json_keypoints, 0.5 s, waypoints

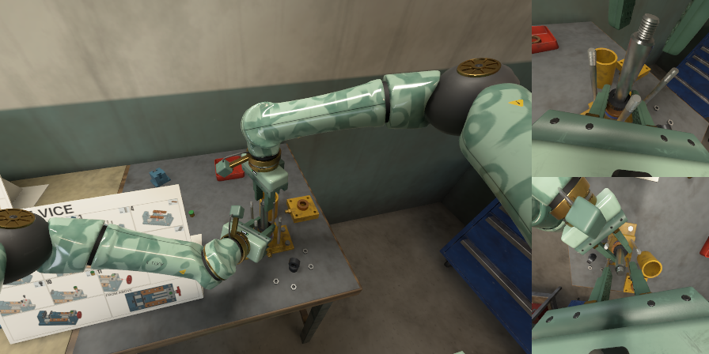R 480 -93 198, 0 1 -100, 92 39 0, 32. L 481 -93 93, 63 -63 -46, -71 -70 0, 36. Base. Head -13 44. Camera 127 -18 621, 71 -16 -69, -22 -98 0
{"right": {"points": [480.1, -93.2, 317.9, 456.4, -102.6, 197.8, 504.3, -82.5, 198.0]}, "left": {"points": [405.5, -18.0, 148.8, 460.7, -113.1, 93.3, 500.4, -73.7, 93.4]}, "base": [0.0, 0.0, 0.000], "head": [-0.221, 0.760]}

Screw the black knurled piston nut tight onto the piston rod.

{"right": {"points": [480.5, -92.8, 298.8, 467.3, -96.8, 178.8, 493.8, -87.8, 178.8]}, "left": {"points": [405.3, -17.7, 148.1, 473.1, -100.1, 92.3, 487.3, -86.0, 92.3]}}
